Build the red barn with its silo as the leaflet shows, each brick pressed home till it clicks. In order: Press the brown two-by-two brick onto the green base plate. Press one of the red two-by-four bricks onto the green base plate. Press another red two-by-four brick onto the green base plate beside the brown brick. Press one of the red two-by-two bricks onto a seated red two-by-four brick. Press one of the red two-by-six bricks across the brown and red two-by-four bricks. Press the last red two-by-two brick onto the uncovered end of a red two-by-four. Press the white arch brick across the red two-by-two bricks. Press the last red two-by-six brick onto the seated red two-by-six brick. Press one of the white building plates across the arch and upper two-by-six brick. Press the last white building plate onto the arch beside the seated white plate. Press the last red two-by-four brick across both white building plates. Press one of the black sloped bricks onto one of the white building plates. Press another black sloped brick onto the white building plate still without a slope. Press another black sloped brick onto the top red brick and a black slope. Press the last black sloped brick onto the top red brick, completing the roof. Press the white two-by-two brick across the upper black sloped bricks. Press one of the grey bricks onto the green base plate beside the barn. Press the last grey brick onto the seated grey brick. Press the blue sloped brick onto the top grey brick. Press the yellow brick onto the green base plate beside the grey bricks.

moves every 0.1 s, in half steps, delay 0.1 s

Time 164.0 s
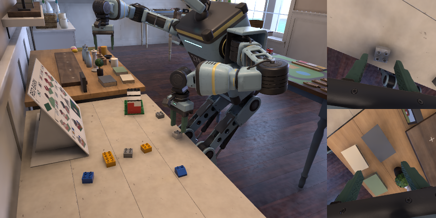C526 R418584607500600500401500490077e458540672 L516632474500600499440500580055e586565446

L499528499
L500520500
hold
hold
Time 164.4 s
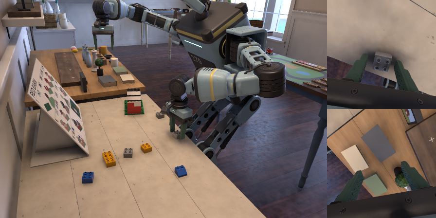C526 R418584607500600500401500490077e458540672 L516638474500600500440500580055e585567446

L500500500
L500500500500500500460
L500500500500500500460
L500500500500500500460
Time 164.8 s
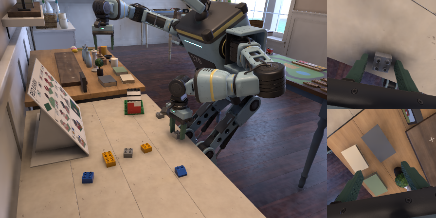C526 R418584607500600500401500490077e458540672 L516639474500600500440500580046e585567446

L500500500500500500461
hold
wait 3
L496474504
L488448514500504500500
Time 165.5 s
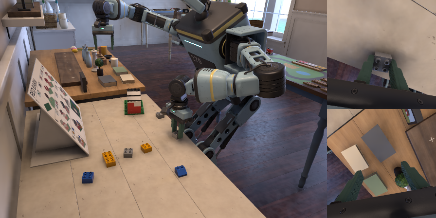C526 R418584607500600500401500490077e458540672 L516639474500600500440500580031e585567446

R500500500 L470438535500508500500
L450444555500514500500e433480503
L440452568500516500500e410478511
L435460572500518500500
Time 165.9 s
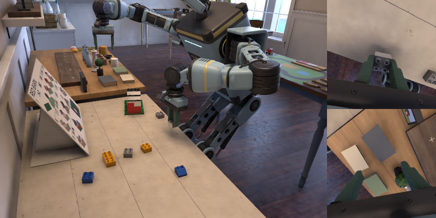C526 R418584607500600500401500490077e458540671 L510627480500600500445500584031e578564446

L434466576500518500500
L434466576500518500500
L435466574500518500500
L434466576500518500500
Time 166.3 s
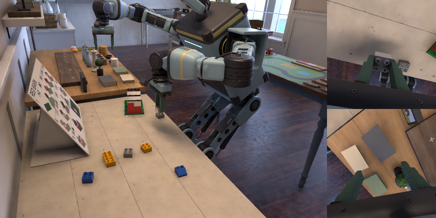C526 R418584607500600500401500490077e458540671 L496619496500600500457501590031e557560451

L434466576500518500500e415476546
L434466576501518501500
L434466573500518503500
L437468573500518500500
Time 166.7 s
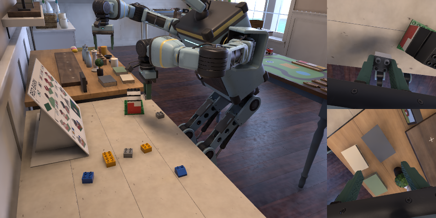C526 R417583606500600500401500490077e458539672 L481611512500600500469500595031e538556461

L438470572500516500500
L441478566501516501500
L456498547500512503500
L474516528499508501500
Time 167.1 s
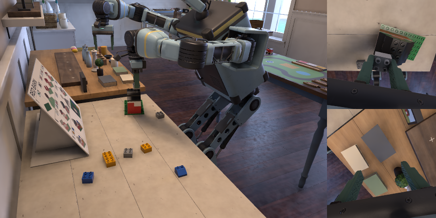C526 R418584607500600500401500490077e458539672 L468605528501600500482500598031e523554475

L489516512
L497506503
hold
hold
